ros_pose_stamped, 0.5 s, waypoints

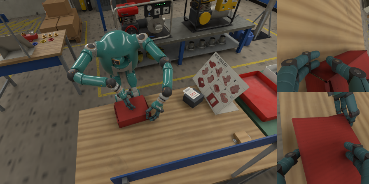R 589 0 908, 26 52 -81, 95 -27 13, 93, tips 0 -54 145, 12 53 147, -12 58 146. L 724 83 853, 27 -65 -71, -18 -75 63, 12, tips 0 15 145, 12 -14 146, -12 -14 147. Base. Camera 1319 -78 1812, -67 12 -73, 25 96 -8
right_pose: {position: {x: 0.5891, y: -0.0005, z: 0.9084}, orientation: {x: -0.749, y: -0.588, z: -0.276, w: 0.131}}
right_gripper: {position: 0.0925}
right_thumb: {thumb_x: 0.0000, thumb_y: -0.0544, thumb_z: 0.1453}
right_index: {index_x: 0.0115, index_y: 0.0529, index_z: 0.1467}
right_middle: {middle_x: -0.0115, middle_y: 0.0576, middle_z: 0.1461}
left_pose: {position: {x: 0.7241, y: 0.0831, z: 0.8534}, orientation: {x: 0.923, y: -0.036, z: 0.158, w: 0.348}}
left_gripper: {position: 0.0124}
left_thumb: {thumb_x: 0.0000, thumb_y: 0.0153, thumb_z: 0.1450}
left_index: {index_x: 0.0115, index_y: -0.0144, index_z: 0.1462}
left_middle: {middle_x: -0.0115, middle_y: -0.0139, middle_z: 0.1466}
base: {forward: 0.0000, left: 0.0000, turn_left: 0.000}

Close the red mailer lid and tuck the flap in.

right_pose: {position: {x: 0.5887, y: -0.0010, z: 0.9026}, orientation: {x: -0.773, y: -0.572, z: -0.209, w: 0.178}}
right_gripper: {position: 0.0749}
right_thumb: {thumb_x: 0.0000, thumb_y: -0.0484, thumb_z: 0.1452}
right_index: {index_x: 0.0115, index_y: 0.0486, index_z: 0.1467}
right_middle: {middle_x: -0.0115, middle_y: 0.0510, middle_z: 0.1472}
left_pose: {position: {x: 0.7248, y: 0.0828, z: 0.8532}, orientation: {x: 0.923, y: -0.035, z: 0.157, w: 0.348}}
left_gripper: {position: 0.0119}
left_thumb: {thumb_x: 0.0000, thumb_y: 0.0151, thumb_z: 0.1450}
left_index: {index_x: 0.0115, index_y: -0.0143, index_z: 0.1461}
left_middle: {middle_x: -0.0115, middle_y: -0.0138, middle_z: 0.1465}
